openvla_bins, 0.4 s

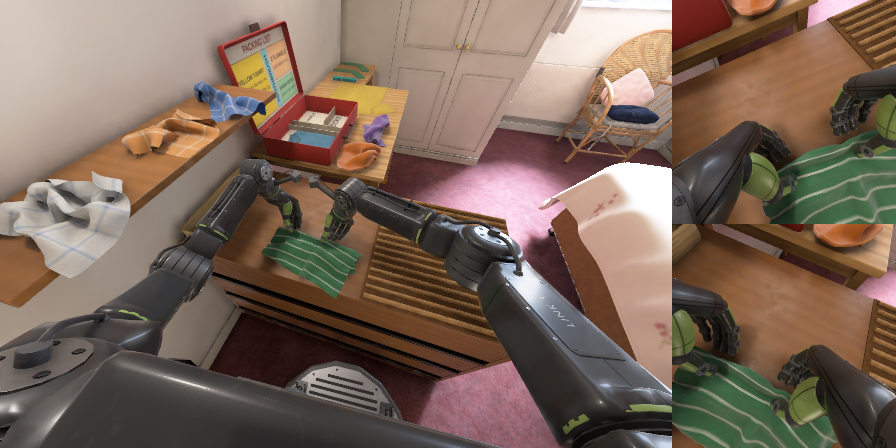R -34 40 719, -44 79 43, 27 -34 90, 26, tips 15 27 124, 21 67 125, 4 67 125, -12 68 121, -28 70 109. L -138 10 742, 16 94 30, -27 34 -90, 27, tips 15 -26 124, 21 -68 125, 4 -68 125, -12 -68 121, -28 -70 110. Base. Head 12 50. Camera 1314, 0 -64 -77

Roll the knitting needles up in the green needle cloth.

127 121 116 155 136 122 95 128 125 128 128 132 128 128 132 128 128 132 128 128 132 128 127 119 116 155 134 123 96 128 131 128 128 124 128 128 125 128 128 125 128 128 124 128 128 128 128 128 128
